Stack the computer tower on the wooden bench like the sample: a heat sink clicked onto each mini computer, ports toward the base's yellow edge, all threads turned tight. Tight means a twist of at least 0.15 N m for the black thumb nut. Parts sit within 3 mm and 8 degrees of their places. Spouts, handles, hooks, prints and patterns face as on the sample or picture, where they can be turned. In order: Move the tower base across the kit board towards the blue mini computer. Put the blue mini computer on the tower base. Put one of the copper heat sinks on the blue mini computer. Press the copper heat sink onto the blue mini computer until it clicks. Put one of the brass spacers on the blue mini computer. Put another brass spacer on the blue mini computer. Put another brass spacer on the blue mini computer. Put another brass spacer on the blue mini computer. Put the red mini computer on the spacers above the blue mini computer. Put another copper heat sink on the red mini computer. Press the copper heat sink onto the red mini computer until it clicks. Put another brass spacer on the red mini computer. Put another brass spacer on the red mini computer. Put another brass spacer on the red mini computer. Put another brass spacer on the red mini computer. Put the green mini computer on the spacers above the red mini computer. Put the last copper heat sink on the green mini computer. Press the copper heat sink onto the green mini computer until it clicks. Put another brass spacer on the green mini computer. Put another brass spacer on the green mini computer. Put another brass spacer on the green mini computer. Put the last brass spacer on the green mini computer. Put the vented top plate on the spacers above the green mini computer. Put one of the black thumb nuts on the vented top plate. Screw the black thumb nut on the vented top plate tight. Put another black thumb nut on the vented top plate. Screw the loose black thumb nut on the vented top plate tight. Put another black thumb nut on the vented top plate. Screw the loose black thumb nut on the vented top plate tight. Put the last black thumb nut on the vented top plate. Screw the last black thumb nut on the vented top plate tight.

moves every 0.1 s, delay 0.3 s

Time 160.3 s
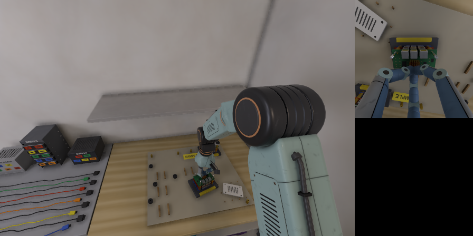C534 R539657357503600494401503511000t500494643i504503643m494503644e545532302

R500494500t500519488i475485479m526486479
Rt500520486i474484476m527485476
R500500500t500519487i475485478m526486478
Rt500518488i476486480m524487479
Rt500517489i477487481m524487481
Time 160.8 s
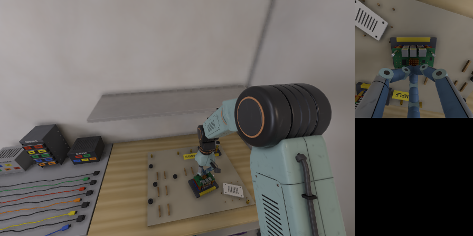C534 R538655357502600494401503511000t500494643i505503643m494503644e546531300

R500497500t500516490i478487482m523488482
R500488500t500507495i488492490m513493490
R503480498500499500500t500493500i504502499m497502499
R512479494500497500500t500486503i514507503m487507503
R522484489500494501500t500487503
R533494484501491501500
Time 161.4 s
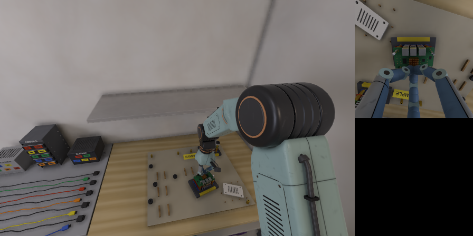C534 R538652357502600494401503511000t500493644i505503644m494503644e546529299

R540504481501489501500m496503501
R543510479501488501500
R542513479501488500500t500501500i500501500m500501500
R541513480501488500500t500501500
R542514479502488500500m501500500
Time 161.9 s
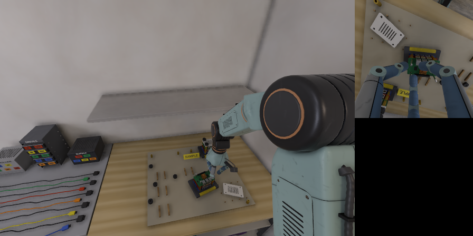C534 R555647349501600496400501495026t500479646i518510646m482510647e554523290

R542514479502488500500
R541515480501489500500
R538517481501489500500
R532518484501491499500
R521518489500494499500
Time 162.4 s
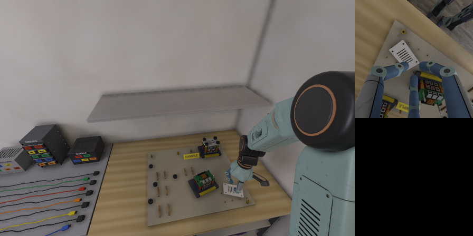C534 R578655337500600499404499473025t500479646i518510646m482510647e564523288

R511515494500496499500
R504508497
R501502499
hold
hold
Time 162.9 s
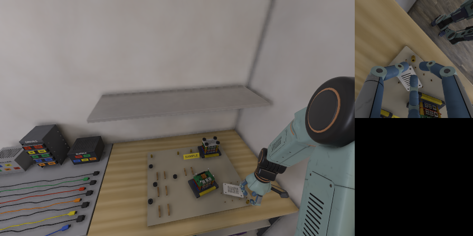C534 R590664330500600500408500461025t500479646i518510646m482510647e571526292

R500511501
R500522500
R500524500
R500519500
R500511500
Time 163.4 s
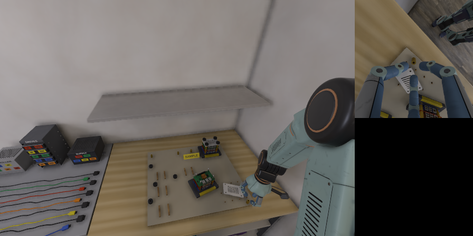C534 R590667331500600500408500461025t500479646i518510646m482510647e572528295

hold
hold
hold
Rt500510500i491495500m505497500
hold
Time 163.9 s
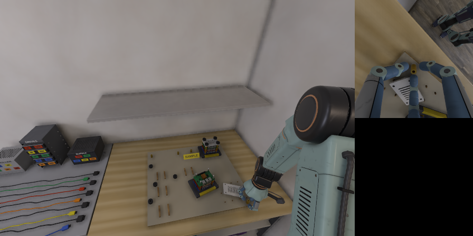C534 R590674331500600500408500461025t500479646i518510646m482510647e574532299

Rt500505500i496498500m505497500
Rt500503500i496498500m505497500
Rt500502499i497498499m503498499
Rt500506497i493496496m506496496
R499494500i493496496m506496496
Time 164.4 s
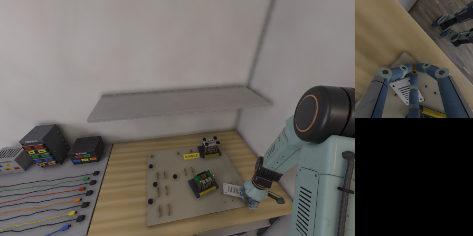C534 R590674331500600500408500461010t500488647i511507647m488507647e574532299

R498482501
R492471505500501500500
R483463512500502501500i494497497
R473464519500503501500
R465469525500504500500
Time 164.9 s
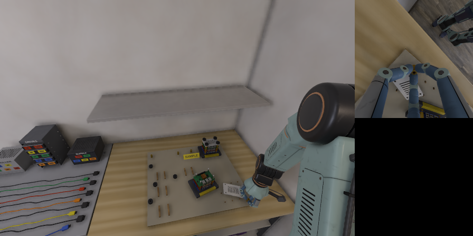C534 R588667332500600500408501462007t500489646i510505646m488507646e570527294

R461476528499504500500
R459480529500504501500
R458482530500504501500
R458483530500505501500
R459486529500505501500
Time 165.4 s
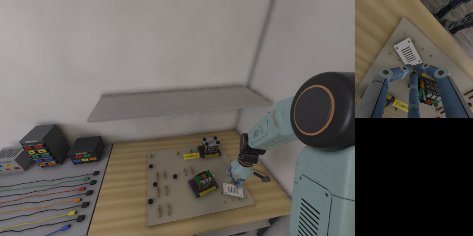C534 R570650345501600500405501468007t500490646i510505646m488507646e559522289

R461489528500504501500
R468496523500503501500
R480506514501502500500
R490509507
hold
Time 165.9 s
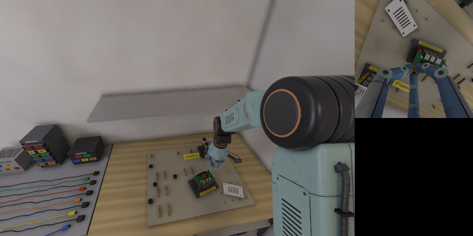C534 R549644360500600499403500476007t500490646i510505646m488507646e551526294

R500501500500500501500
Ri494498497m507497496
hold
R501501500
R501503500
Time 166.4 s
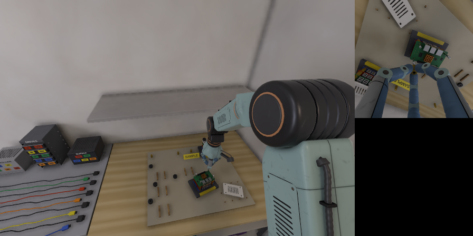C534 R546646362500600500403500477007t500490646i510506646m488507646e550527296

R501504500500500501500
R501504500
R501505500
R500505500
R500505500
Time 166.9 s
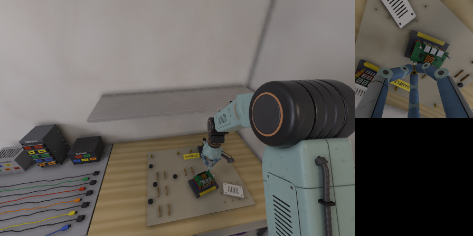C534 R547648362499600500403499477007t500490646i510506646m488507646e550528297

R500505500
hold
R500501500
hold
hold
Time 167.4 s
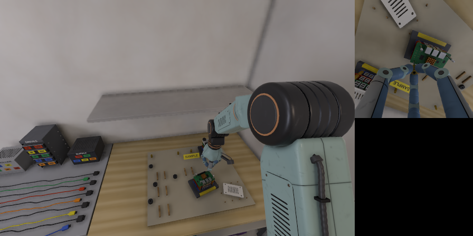C534 R547650362499600500403499477007t500490646i510506646m488507646e550529298

R500508500
R500515500
R500516500
R500514499
R500508500
R500503500
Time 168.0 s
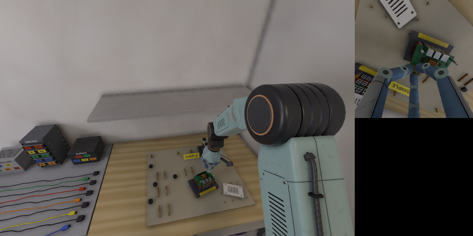C534 R547655362499600500403499477007t500490646i510506646m488507646e550531301

Ri493498497m506496497
hold
Rt500503499i495499498m504497498
R500499500t500501499i498499499m502499499
Rt500499500i501500500m499501500
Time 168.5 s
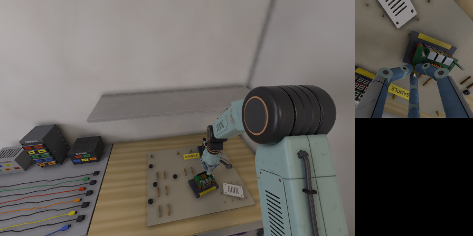C534 R547658362499600500403499477007t500490646i510506646m488507646e550532302

Rt500497500i503501500m498502500
Rt500495500i505502500m496503500
Rt500493500i506504500m495503500
Ri505503500m497501500
R500498500t500496500m499501500
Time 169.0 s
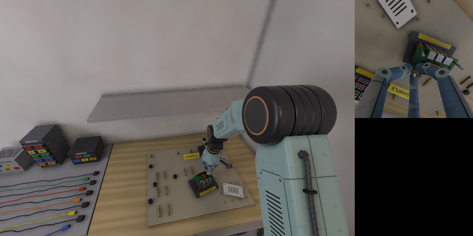C534 R547657362499600500403499477013t500486646i512507646m486508646e550532302

R500488500
R499476500
R498466500501500500500m499500500
R495464502
R485475507501499501500
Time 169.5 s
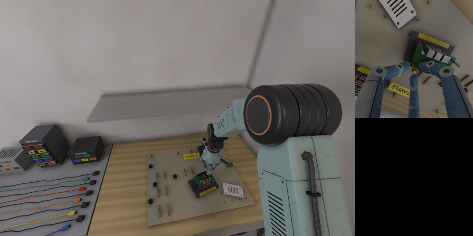C534 R547652362499600500403499477023t500480646i517510646m483510646e550529299

R474490513502499502500
R464504517504498502500
R457513520505497502500
R453517521505497502500
R453518521504498502500
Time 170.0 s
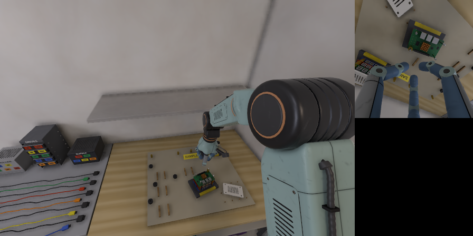C534 R536642367497600504403498475024t500480646i517510646m482510646e547527296

R455518521504498503500
R455518521505497503500
R455517521506497503500
R454517521505497503500
R453518521505498502500
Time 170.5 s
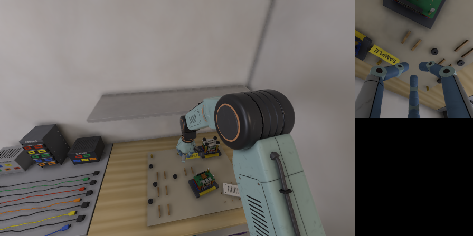C534 R511652380493599512405497470024t500480646i517510646m482510646e536537305

R454518521505498502500
R455517521505497502500
R455517521504497502500
R456517521503497502500
R459516520503497501500
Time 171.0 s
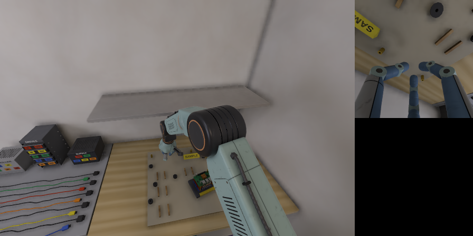C534 R485661392489597520406497465024t500480646i517510646m482510646e523552313

R467512516
R477509511
R488505505
R497501502500499500500
hold
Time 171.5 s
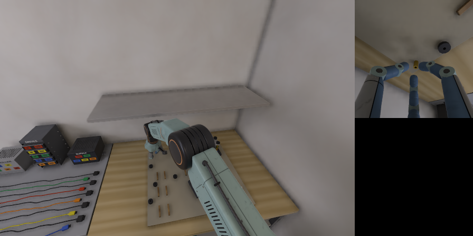C534 R467668401488597523408497461024t500480646i517510646m482510646e514568318

R501500500
hold
hold
R500503501498500499500
R500506502495500497500
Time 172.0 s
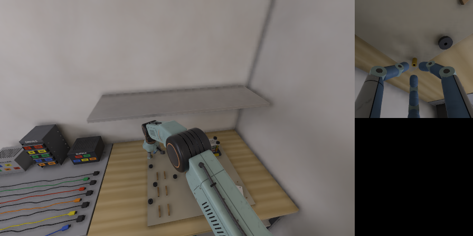C534 R465669401488597522408497460024t500480646i517510646m482510646e512571319

R499510502492500496500
R499511502491500495500
R499510501493500496500
R499506501495500497500
R500503500
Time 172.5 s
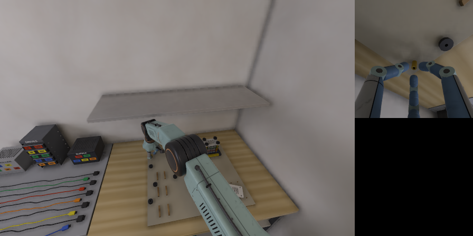C534 R465672402493599512408498461024t500480646i517510646m482510646e510584322

hold
hold
Rt500504500i496497500m505497500
Rt500502501i499499500m501499500
Rt500503499i495497498m506497498
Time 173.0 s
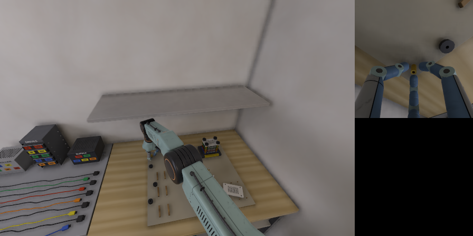C534 R465674402496600508408499461024t500480646i517510646m482510646e509593323

Rt500504500i496498500m504498500
hold
Rt500503501i498499501m502499501
Rt500504500i497498500m503498500
Rt500502499i497498498m503498498
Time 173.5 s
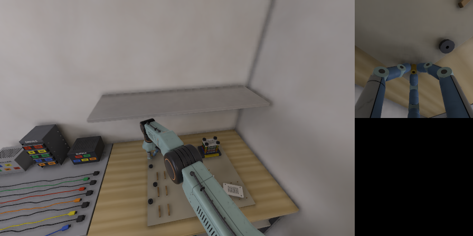C534 R465674402496600508408499461012t500486646i512507646m488507646e509593323

Rt500503498i494497497m506497497
Rt500503498
Rt500505498m506497497
R500497500503500502500
R501494499507501504500i494497497
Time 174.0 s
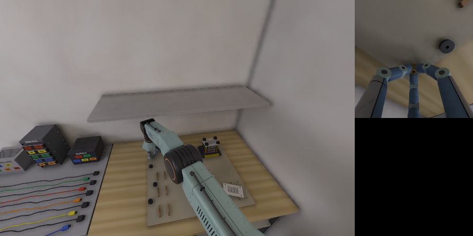C534 R465674402496600508408499461008t500487646i510506646m489506646e509593323

R503489497509501505500i494496497m506496497
R506486495509502506500
R518480487507506505500
R530476478504511504500
R538477472500514503500
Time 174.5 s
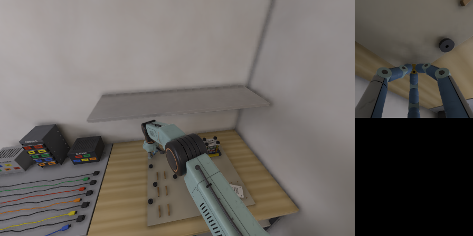C534 R466670401489597520407497462008t500488646i510506646m490506646e512573320

R541482470496515501500
R541484471493515500500
R541484470492516499500
R542484470493516499500
R543484470493516499500
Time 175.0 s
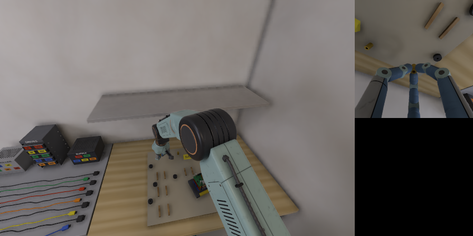C534 R485659387489597523401492487008t500488646i510506646m490506646e523547310

R541484471493515498500
R541484470492516498500
R542484470493516498500
R542485471493516498500
R541488472493515498500
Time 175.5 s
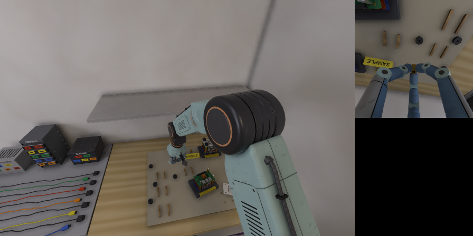C534 R508649370496599514402493518008t500488646i510506646m490506646e534532299

R537493474494514498500
R526502481496510498500
R515509489497506499500
R506508496
R501503500499501499500
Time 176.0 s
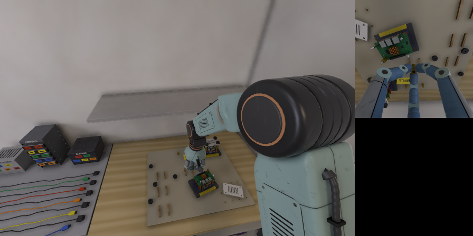C534 R527645356501600505410498543008t500488646i510506646m490506646e543524290

hold
R500500500
hold
R500502500
R500504501500499499500
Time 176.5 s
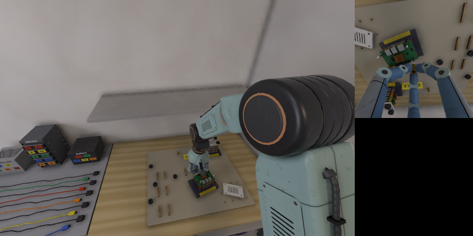C534 R529647355502600504411500545008t500488646i510506646m490506646e543524291

R500505501
R500504501
R500504500i494495497m506498498
R500504500
R500505500
R500504500
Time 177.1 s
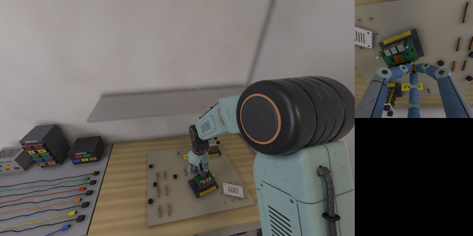C534 R529648355502600504410501544008t500488646i510506646m490506646e543525292

R500502500
hold
hold
R500507500i493496496m505496497
R500515500
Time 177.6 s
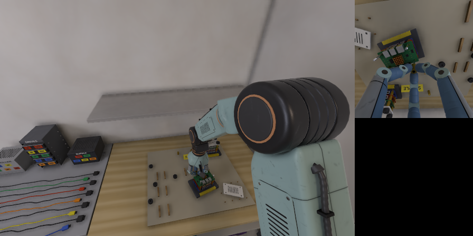C534 R529650355502600503410501544008t500488646i511505646m490506646e542526293

R500517500
R500514500
R500508500501500500500
R500503500
hold
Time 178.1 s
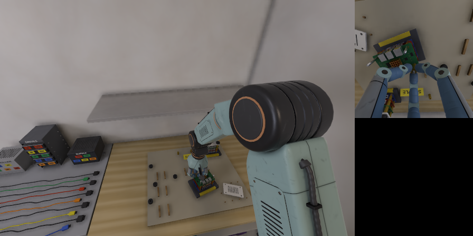C534 R529656355502600504410501544008t500488646i510505646m490506646e542528296

hold
Rt500503499i497498499m503498499
R500499500t500501500i499500500m501500500
Rt500498500i502501500m498501500
Rt500496500i503502500m497502500
Rt500494499i506503499m494503499
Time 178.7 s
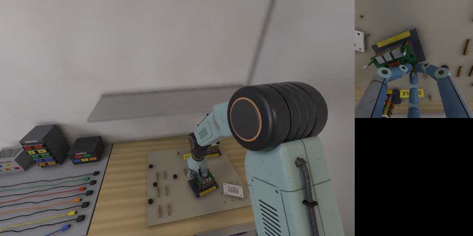C534 R529657355502600504410500544009t500487647i511506647m489506647e541529297

Rt500495500i505503500m495503500
R500499500m496503500
R500490500
R500479500t500499500
R500469500i501501500
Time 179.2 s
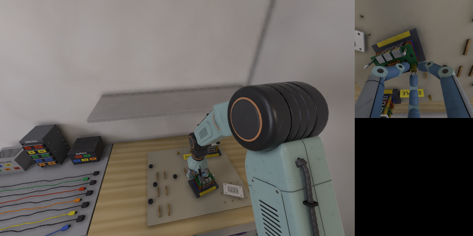C534 R529657355502600504410500544022t500481646i516509646m483509646e541529297

R499465501500499500500
R497473507500496500500
R494486514501493500500
R490501523502490500500
R488512528503487501500
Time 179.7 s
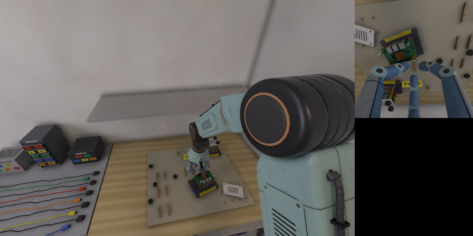C534 R529643356502600505410500543024t500480646i518510646m483510646e543524290

R487518532504485501500
R486520534505483500500
R486520534505483500500
R486521534505484500500
R486521534505484500500
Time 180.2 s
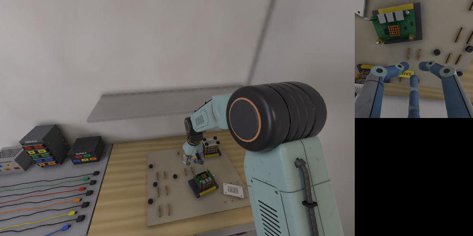C534 R522648372500599511402498517024t500480646i518510646m483510646e540531300

R486521534505484500500
R486520533506484499500
R486520533506484499500
R486520533505484499500
R487519531505485499500
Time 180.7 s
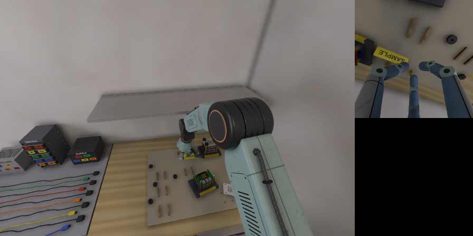C534 R514659391496598518401499486024t500480646i518510646m483510646e535545313

R489515524505488499500
R492511517504492499500
R496505509
R499501503501499500500
hold
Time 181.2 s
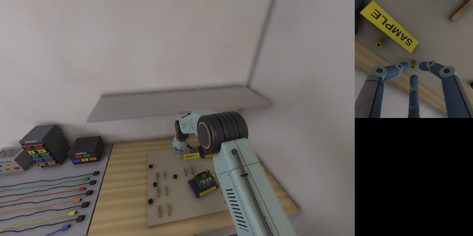C534 R508669406493597524407503463024t500480646i518510646m483510646e532559321

hold
R499506501497500499500
R499512503493500498500
R498513504492500498500
R499511503493500498500
hold
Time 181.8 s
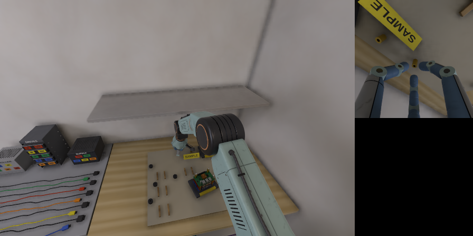C534 R508671407494598521408503462024t500480646i518510646m483510646e531564324

R500502500
hold
hold
Rt500510500i491495500m508495500
Rt500503499i496498498m504498498
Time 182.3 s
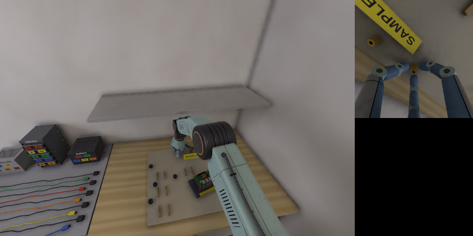C534 R507674408496599514408502461024t500480646i518510646m483510646e531570326

Rt500503500i497499500m503498500
Rt500504500i496498500m504498500
Rt500503501i498499501m502499501
Rt500504500i497498500m504498500
Rt500501499i498499499m503498499
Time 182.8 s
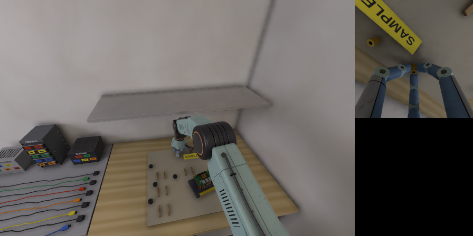C534 R507674408496599514408502461014t500485646i513508646m487508646e531570326

Rt500504497i494496496m506496496
R500499500502500500500
R500496500505500502500t500506498i494496497m507496496
R504488495507500502500i494497498
R510479487506500502500
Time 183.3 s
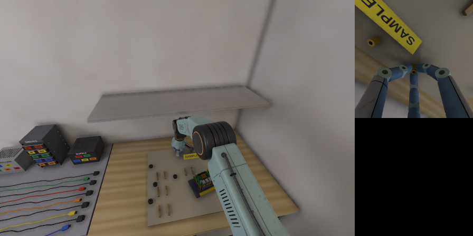C534 R508674408496599514408502461008t500488646i511506646m490506646e531569326

R517473478504500501500
R525474469500500499500
R529478464497500499500
R530480463496500499500
R530482462496500498500
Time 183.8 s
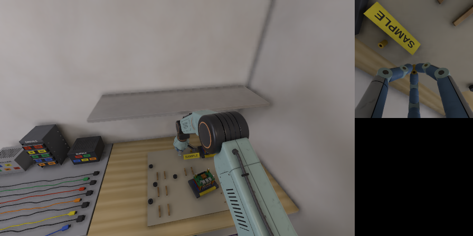C534 R513665401494597524408503462008t500489646i511506646m490507646e535551317

R531482462496500498500
R530482462495499499500
R530482463495499499500i493497496m506495497
R530482463496500499500
R531482462496500499500
